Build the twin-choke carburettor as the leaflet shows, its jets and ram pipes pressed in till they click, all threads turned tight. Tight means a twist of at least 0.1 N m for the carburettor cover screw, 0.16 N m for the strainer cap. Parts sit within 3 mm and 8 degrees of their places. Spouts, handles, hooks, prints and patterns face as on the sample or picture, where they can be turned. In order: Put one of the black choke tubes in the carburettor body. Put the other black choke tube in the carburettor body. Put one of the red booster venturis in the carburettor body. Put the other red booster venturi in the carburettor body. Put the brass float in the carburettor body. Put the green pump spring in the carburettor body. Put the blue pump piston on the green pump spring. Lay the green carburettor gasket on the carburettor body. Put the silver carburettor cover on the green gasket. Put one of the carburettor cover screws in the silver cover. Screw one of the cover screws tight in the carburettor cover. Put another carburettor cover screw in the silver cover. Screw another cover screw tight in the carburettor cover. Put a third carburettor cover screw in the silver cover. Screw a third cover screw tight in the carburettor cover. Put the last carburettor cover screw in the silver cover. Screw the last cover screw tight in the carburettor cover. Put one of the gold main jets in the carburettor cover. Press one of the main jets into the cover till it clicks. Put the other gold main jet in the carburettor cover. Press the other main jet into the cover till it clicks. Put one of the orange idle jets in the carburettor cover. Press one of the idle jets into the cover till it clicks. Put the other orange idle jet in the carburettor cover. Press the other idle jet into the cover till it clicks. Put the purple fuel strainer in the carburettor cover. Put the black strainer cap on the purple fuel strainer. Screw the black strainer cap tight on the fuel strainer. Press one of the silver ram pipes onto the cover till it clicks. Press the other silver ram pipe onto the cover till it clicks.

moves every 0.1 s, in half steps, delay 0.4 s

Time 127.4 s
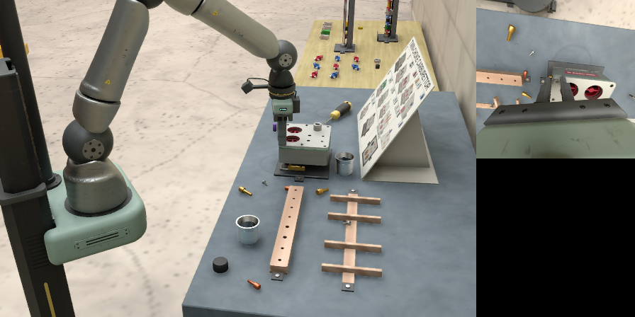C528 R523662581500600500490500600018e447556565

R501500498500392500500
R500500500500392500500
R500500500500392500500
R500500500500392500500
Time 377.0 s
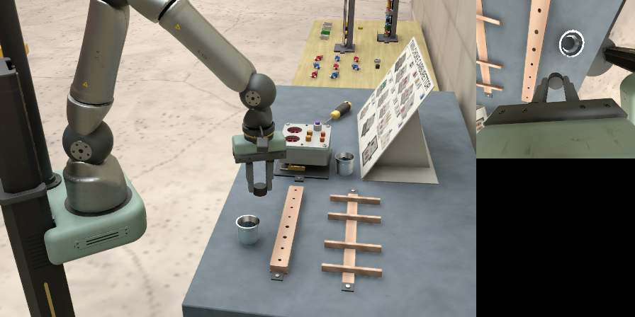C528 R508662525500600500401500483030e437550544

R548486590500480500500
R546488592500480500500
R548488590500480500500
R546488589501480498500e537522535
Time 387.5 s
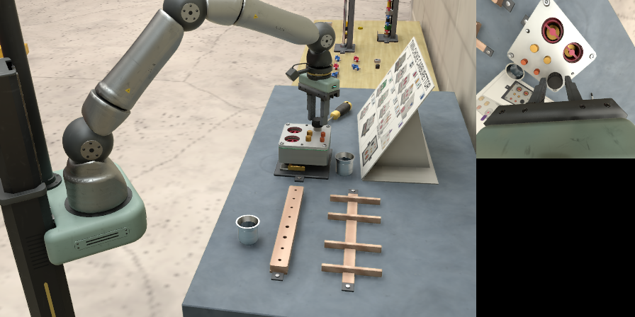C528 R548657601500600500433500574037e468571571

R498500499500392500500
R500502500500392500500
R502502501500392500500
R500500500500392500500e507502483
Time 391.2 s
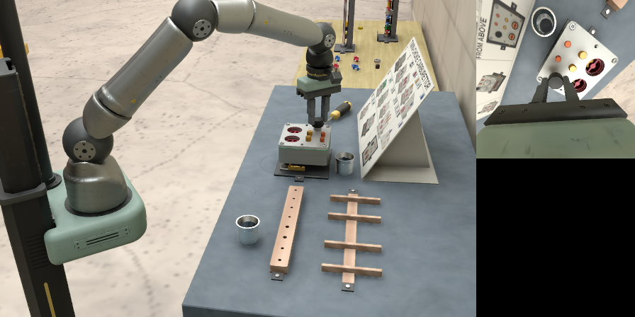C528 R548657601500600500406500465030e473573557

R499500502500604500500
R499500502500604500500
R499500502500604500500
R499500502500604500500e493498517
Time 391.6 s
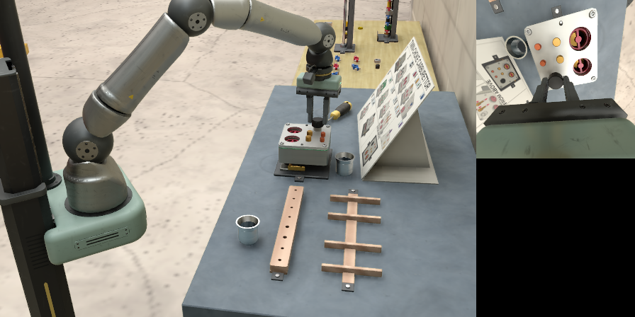C528 R548657601500600500410500543030e471571563

R499500502500604500500
R499500502500604500500
R499500502500604500500
R499500502500606500500
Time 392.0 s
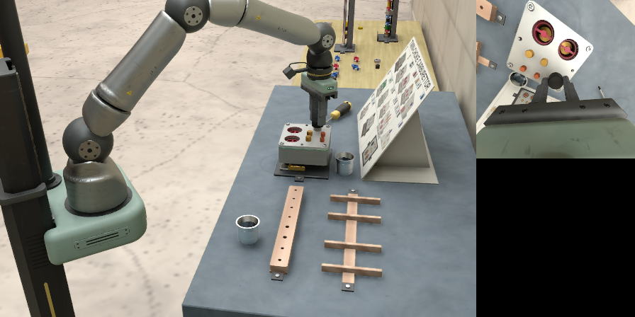C528 R548657601500600500468500595030e469571568

R499500502500606500500
R499500502500604500500
R499500502500602500500
R499500502500604500500
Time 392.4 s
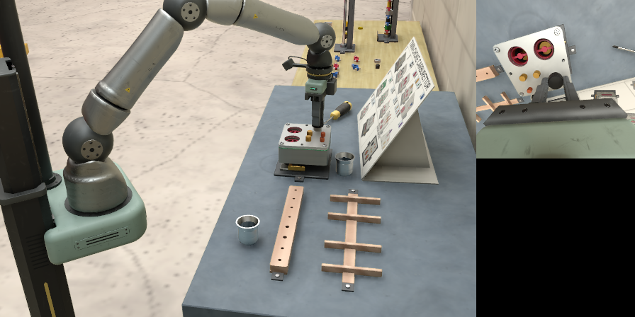C528 R548657601500600500545500589030e467571572

R499498502500604500500
R499498502500604500500
R499498502500604500500
R499498502500604500500
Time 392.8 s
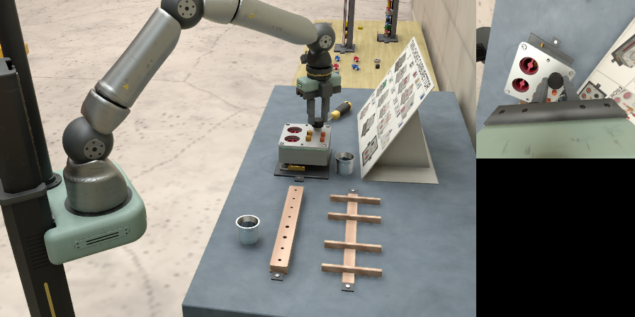C528 R548658601500600500595500530030e465571577

R499498502500604500500
R499498502500600500500
R499498502500578500500
R499498502500554500500
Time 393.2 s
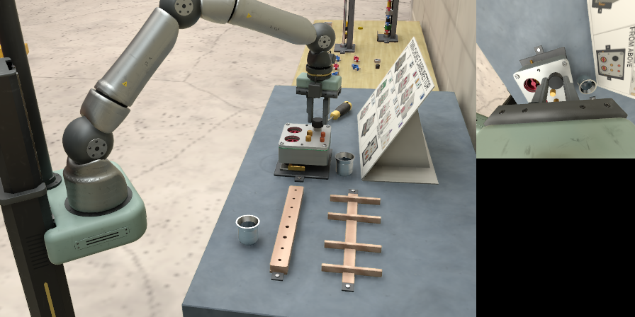C528 R548658601500600500588500453030e464572583

R499498502500544500500
R499500502500542500500e494514527
R499500502500538500500e487530554
R499498502500522500500e490526547
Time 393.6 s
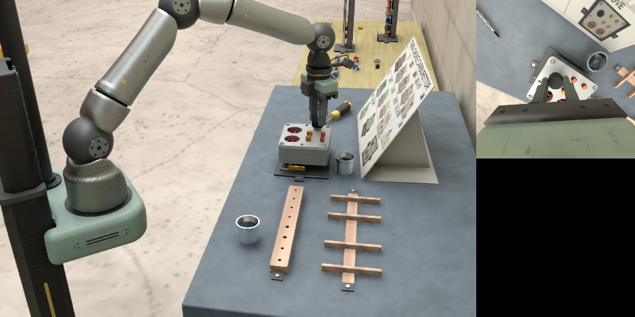C528 R548658601500600500540500409030e462574588

hold
hold
R499498502500498500510
R499498502500498500507
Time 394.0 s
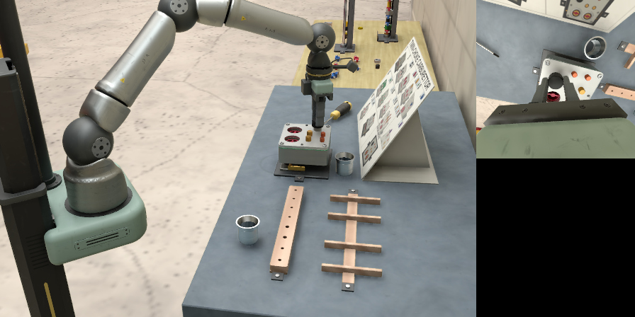C528 R548658601500600500512500401030e461577595

hold
R501500498500470500500
R501500498500426500500
R501500498500400500500
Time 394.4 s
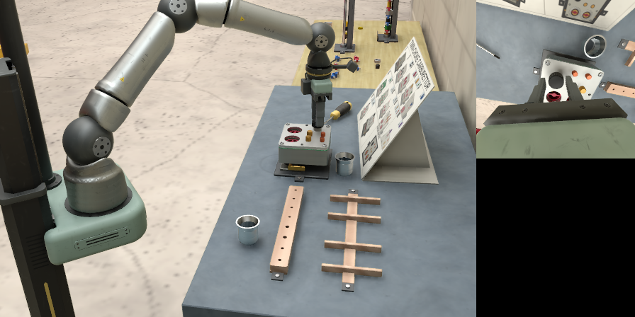C528 R548657601500600500511500401039e460579597

R500500500500394500500
R500500500500392500500
R500500500500392500500
R500500500500392500500
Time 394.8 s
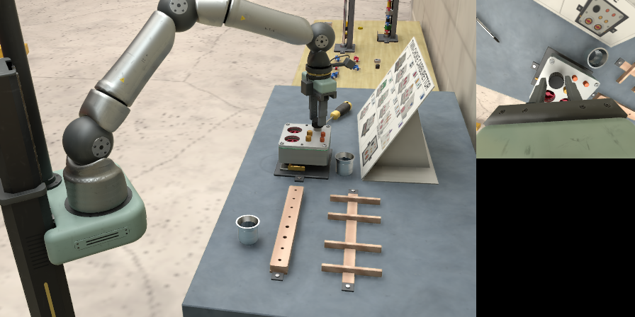C528 R548657601500600500546500411037e460577595

R500500500500392500500
R500500500499392502500
R500500500499392502500
R500500500500392500500
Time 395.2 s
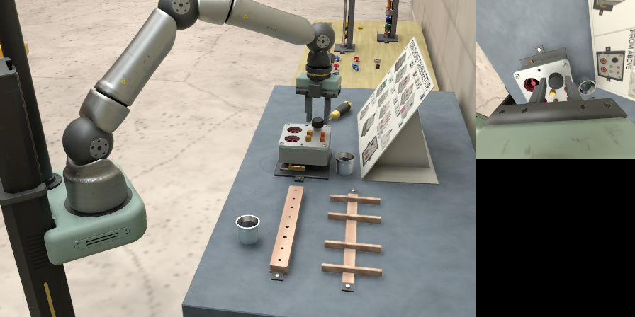C528 R548657601500600500596500474037e462574589

R498500499502392501500
R500500500502392501500
R500500500500392500500
R500500500500394500500
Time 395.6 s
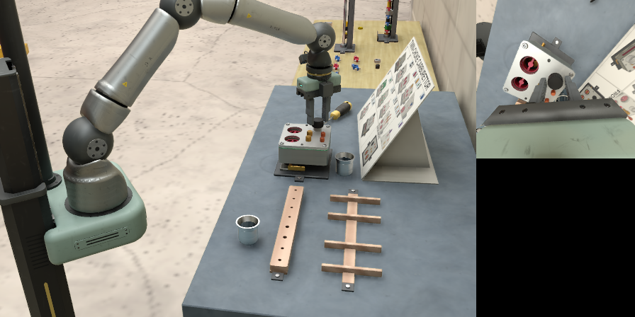C528 R548657601500600500585500553037e464573583

R500500500500392500500
R500500500500392500500
R500500500500394500500
R500500500500392500500
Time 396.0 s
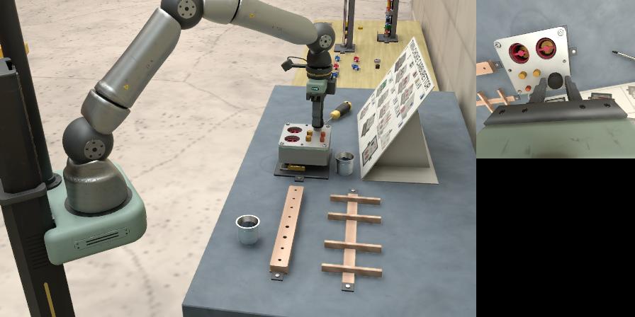C528 R548657601500600500518500598037e465571578

R500500500500392500500
R500500500500392500500
R500500500500392500500
R500500500500392500500
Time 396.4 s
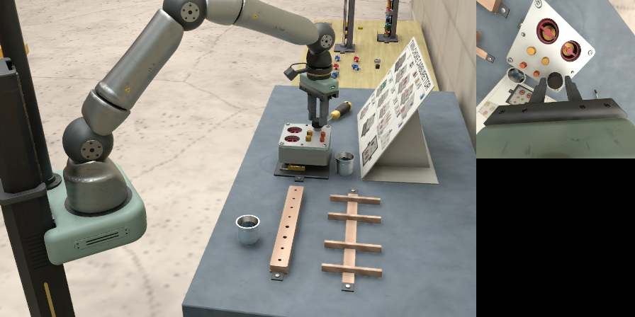C528 R548658601500600500441500580037e467571572

R500500500500392500500
R500500500500392500500
R500500500500392500500
R500500500500392500500
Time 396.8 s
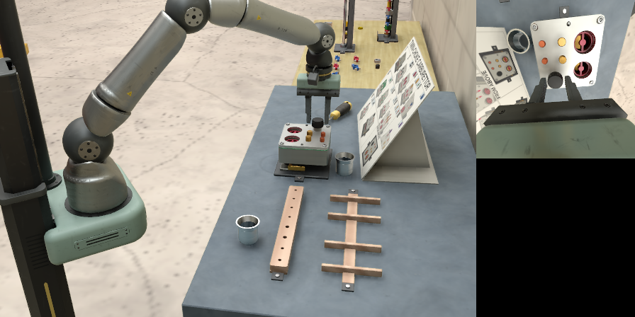C528 R548657601500600500401500510037e469571567

R500500500500394500500
R500500500500392500500
R500500500500392500500
R501500498500392500500
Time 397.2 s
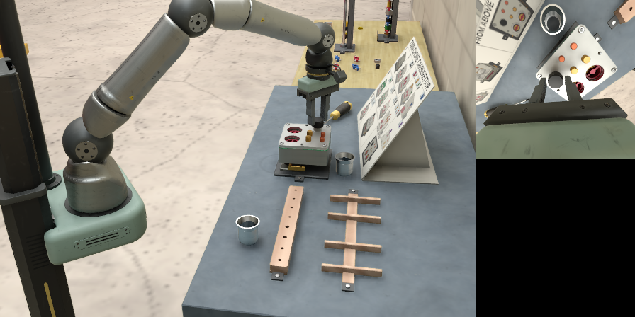C528 R548657601500600500425500434037e471572562

R500500500500392500500
R500502500500410500500
R499502502500436500500e525524456
R500500500500464500500e530530448
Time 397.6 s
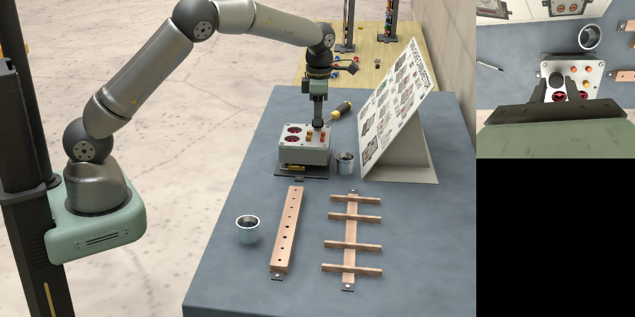C528 R548657601500600500498500400037e474573556

hold
hold
R499500502500500500488
hold
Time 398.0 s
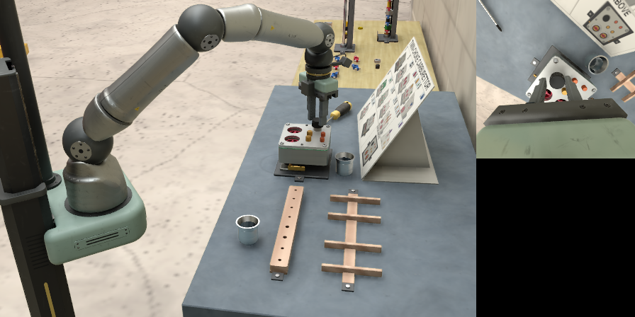C528 R548658601500600500555500416037e477576550

hold
hold
R499500502502544501493
R499500502502588501504
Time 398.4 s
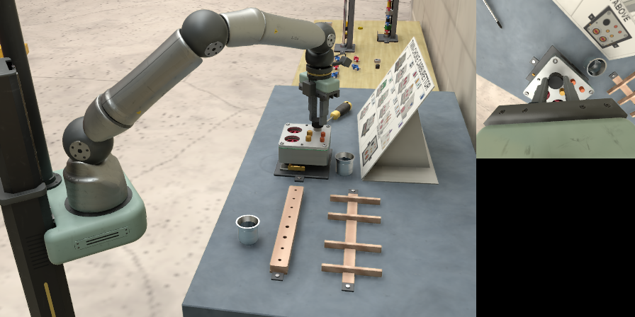C528 R549657601500600500557500418029e479578546

R499500502500604500500
R499500502500604500500
R499500502500604500500
R499500502500606500500
R499500502500604500500
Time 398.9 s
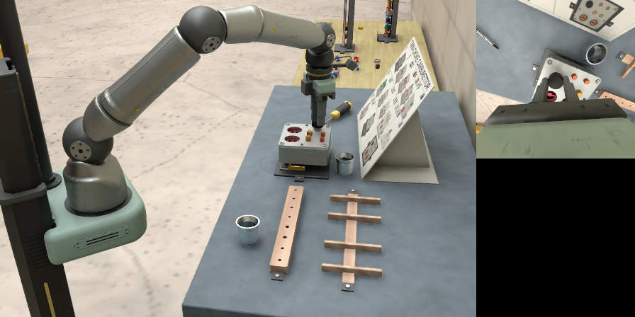C528 R549657601500600500518500402029e478577548

R499500502500604500500
R499500502500604500500
R499500502500604500500
R499500502500604500500
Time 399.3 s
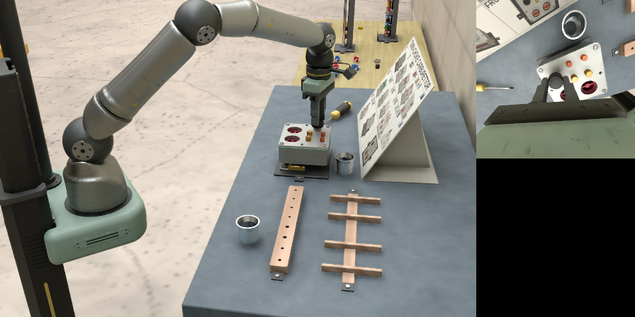C528 R549657601500600500450500413029e475574554

R499500502500604500500
R501500503500604500500
R501500503500604500500
R501500503501604498500
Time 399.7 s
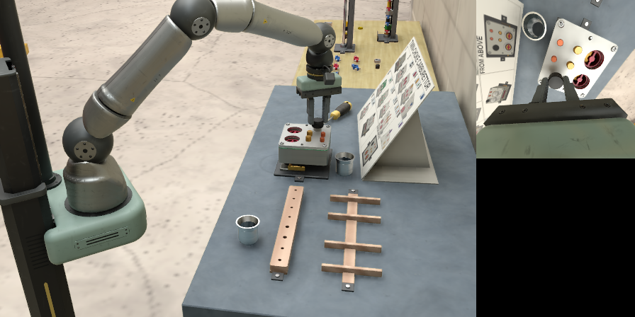C528 R548657601500600500401500485029e473572559

R501500503501604498500e492496516
R501500503500604500500
R501498503500604500500
R501498503500604500500
